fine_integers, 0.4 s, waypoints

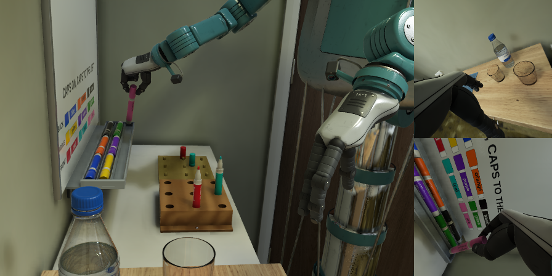R 368 -548 250, -16 -58 -80, 86 -48 17, 6, tips 18 31 124, 16 59 126, 6 45 62. L 458 201 256, 0 0 -100, -98 -20 0, 96, tips 15 12 123, 21 -106 124, 4 -106 125. Base. Camera 871 463 466, -59 -75 -30, -80 60 6
36792,-54811,24970,22874,12649,-6119,598,1757,3115,12408,1593,5929,12567,632,4497,6230,45814,20131,25553,-24316,19879,-14,9600,1515,1195,12310,2121,-10563,12425,411,-10617,12530,0,0,0

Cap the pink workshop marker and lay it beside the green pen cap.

36775,-54886,23661,22953,12743,-6157,0,1636,4325,12004,1758,4527,12073,628,4504,6229,45814,20129,25550,-24316,19880,-14,9600,1513,1194,12311,2122,-10562,12426,411,-10615,12531,-17,-7,-1
